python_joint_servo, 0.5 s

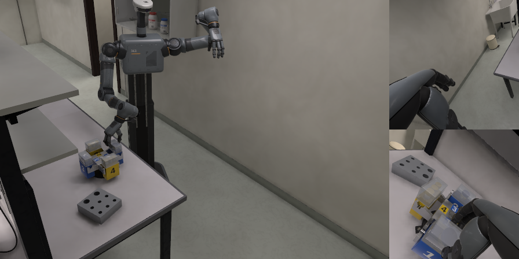R joints 17 13 -20 87 -18 -95 84, 581 -276 158, 1 1 -100, 43 -90 0, 41, tips 17 16 123, 26 73 125, 6 73 125, -14 43 56. L joints 54 93 -8 114 93 -96 39, 504 337 657, 0 0 -100, -100 0 0, 96, tips 17 13 122, 29 -106 123, 6 -107 125, -18 -107 121. Torso joints 915. Base. Camera 2167 -374 1238, -79 30 -53, 32 95 6
right.servo_j([0.299, 0.234, -0.349, 1.524, -0.318, -1.659, 1.471])
right.gripper.move(0.041)
right.move_thumb(0.017, 0.016, 0.123)
right.move_index(0.026, 0.073, 0.125)
right.move_middle(0.006, 0.073, 0.125)
right.move_ring(-0.014, 0.043, 0.056)
left.servo_j([0.936, 1.622, -0.147, 1.993, 1.616, -1.675, 0.674])
left.gripper.move(0.096)
left.move_thumb(0.017, 0.013, 0.122)
left.move_index(0.029, -0.106, 0.123)
left.move_middle(0.006, -0.107, 0.125)
left.move_ring(-0.018, -0.107, 0.121)
torso.move(0.915)
base.move(0.000, 0.000, 0.000)

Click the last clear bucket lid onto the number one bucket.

right.servo_j([0.301, 0.229, -0.356, 1.459, -0.319, -1.606, 1.495])
right.gripper.move(0.025)
right.move_thumb(0.018, 0.036, 0.120)
right.move_index(0.025, 0.065, 0.123)
right.move_middle(0.006, 0.062, 0.122)
right.move_ring(-0.013, 0.042, 0.057)
left.servo_j([0.932, 1.623, -0.146, 1.995, 1.617, -1.672, 0.674])
